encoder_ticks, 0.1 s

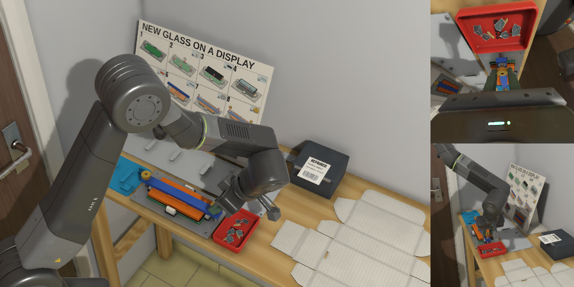R joints 62 43 80 29 77 -132, 313 -382 65, 29 46 -84, -85 53 0, 23. Torso joints 441. Camera -493 -339 1051, 72 -3 -69, -2 -100 2
2759,2535,2958,2377,2922,547,23,441

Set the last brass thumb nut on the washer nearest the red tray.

2758,2539,2960,2378,2917,544,0,441
